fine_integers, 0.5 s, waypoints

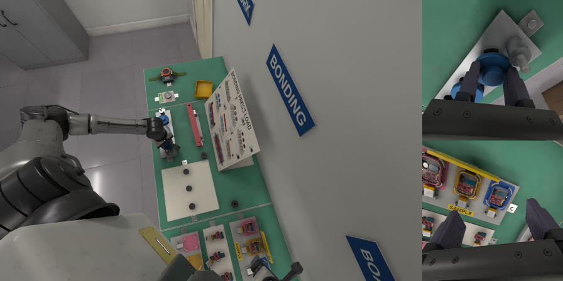R 160 -264 117, 18 -6 -98, -7 -100 5, 94. L 276 409 44, 0 -1 -100, -99 11 0, 39. Base. Head 41 69. Camera 202 37 845, 27 24 -93, 65 -76 0
16002,-26439,11688,30712,-969,2754,9400,27603,40932,4361,20917,-23402,125,3892,0,0,0,7126,11993

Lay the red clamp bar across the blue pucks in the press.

15978,-26412,11693,30712,-969,2755,9400,31083,40529,7936,19885,-24293,114,4193,3,0,-3,7121,11992
